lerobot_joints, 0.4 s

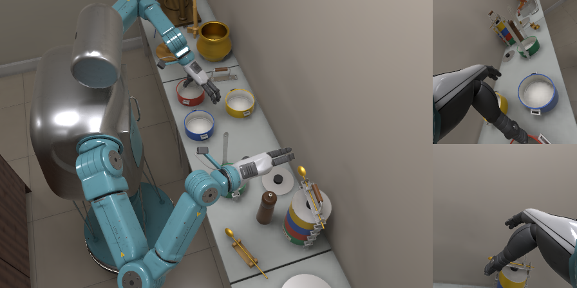R joints 34 64 4 130 60 -57 57, 516 -283 378, 52 53 -67, 84 -17 52, 96, tips 15 -12 123, 21 106 124, 4 106 125. L joints 73 71 -73 141 60 -54 30, 388 169 145, 5 -6 -100, -70 71 -8, 96, tips 15 27 114, 22 -120 114, 4 -121 116. Torso joints 277. Base. Camera 289 -793 1247, 9 55 -83, 99 -15 1
{"right_j1.pos": 34.2, "right_j2.pos": 64.4, "right_j3.pos": 4.3, "right_j4.pos": 129.8, "right_j5.pos": 60.4, "right_j6.pos": -57.0, "right_j7.pos": 56.8, "right_grip.pos": 100, "right_thumb_x.pos": 15.0, "right_thumb_y.pos": -12.0, "right_thumb_z.pos": 123.1, "right_index_x.pos": 21.2, "right_index_y.pos": 105.6, "right_index_z.pos": 124.2, "right_middle_x.pos": 4.0, "right_middle_y.pos": 106.3, "right_middle_z.pos": 125.3, "left_j1.pos": 72.5, "left_j2.pos": 70.6, "left_j3.pos": -72.7, "left_j4.pos": 141.5, "left_j5.pos": 59.9, "left_j6.pos": -54.4, "left_j7.pos": 29.9, "left_grip.pos": 100, "left_thumb_x.pos": 14.5, "left_thumb_y.pos": 27.2, "left_thumb_z.pos": 114.0, "left_index_x.pos": 21.7, "left_index_y.pos": -120.4, "left_index_z.pos": 114.1, "left_middle_x.pos": 4.3, "left_middle_y.pos": -121.4, "left_middle_z.pos": 115.5, "t1.pos": 276.6, "forward.pos": 0.0, "left.pos": 0.0, "turn_left.pos": 0.0}

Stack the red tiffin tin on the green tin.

{"right_j1.pos": 34.0, "right_j2.pos": 64.3, "right_j3.pos": 4.3, "right_j4.pos": 129.8, "right_j5.pos": 60.2, "right_j6.pos": -56.9, "right_j7.pos": 56.8, "right_grip.pos": 100, "right_thumb_x.pos": 15.0, "right_thumb_y.pos": -12.0, "right_thumb_z.pos": 123.1, "right_index_x.pos": 21.2, "right_index_y.pos": 105.6, "right_index_z.pos": 124.3, "right_middle_x.pos": 4.0, "right_middle_y.pos": 106.3, "right_middle_z.pos": 125.3, "left_j1.pos": 65.2, "left_j2.pos": 89.2, "left_j3.pos": -76.6, "left_j4.pos": 136.3, "left_j5.pos": 77.5, "left_j6.pos": -35.3, "left_j7.pos": -3.7, "left_grip.pos": 100, "left_thumb_x.pos": 14.4, "left_thumb_y.pos": 27.0, "left_thumb_z.pos": 114.0, "left_index_x.pos": 21.6, "left_index_y.pos": -120.4, "left_index_z.pos": 114.1, "left_middle_x.pos": 4.3, "left_middle_y.pos": -121.9, "left_middle_z.pos": 115.5, "t1.pos": 277.4, "forward.pos": 0.0, "left.pos": 0.0, "turn_left.pos": 0.0}
